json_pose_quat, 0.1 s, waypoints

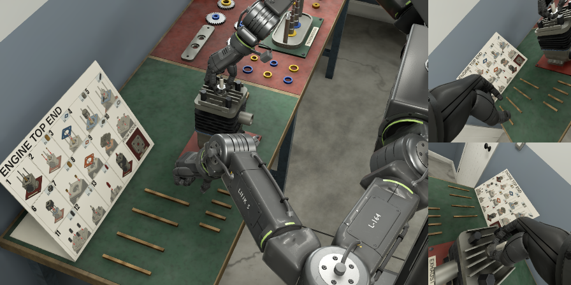R 530 -48 1043, 0 -1 -100, 80 59 0, 13, tips 13 26 104, 20 49 105, 6 53 105, -8 36 47, -18 35 43. L 453 288 1072, 0 0 -100, -96 26 0, 14, tips 13 -20 105, 13 -58 106, 5 -36 62, -8 -34 56, -18 -33 50. Base. Camera 150 930 1954, 26 -63 -73, -92 -38 1
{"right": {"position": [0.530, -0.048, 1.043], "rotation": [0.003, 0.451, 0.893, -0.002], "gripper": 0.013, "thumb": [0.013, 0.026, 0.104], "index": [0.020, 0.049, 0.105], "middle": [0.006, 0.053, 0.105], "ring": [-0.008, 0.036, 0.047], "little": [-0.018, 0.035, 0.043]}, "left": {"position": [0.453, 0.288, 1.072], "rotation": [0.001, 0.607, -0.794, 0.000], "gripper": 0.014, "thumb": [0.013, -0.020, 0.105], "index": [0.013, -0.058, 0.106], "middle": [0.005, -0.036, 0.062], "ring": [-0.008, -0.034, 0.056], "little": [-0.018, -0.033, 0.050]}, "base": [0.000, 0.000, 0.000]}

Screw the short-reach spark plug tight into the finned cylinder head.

{"right": {"rotation": [0.004, 0.603, 0.798, 0.002], "gripper": 0.000, "thumb": [0.015, 0.054, 0.091], "index": [0.018, 0.038, 0.100], "middle": [0.005, 0.039, 0.099], "ring": [-0.009, 0.035, 0.047]}, "left": {"rotation": [-0.001, 0.601, -0.799, 0.000], "thumb": [0.013, -0.021, 0.105], "index": [0.013, -0.059, 0.106], "ring": [-0.008, -0.034, 0.055], "little": [-0.017, -0.033, 0.050]}, "base": [-0.001, 0.000, 0.000]}
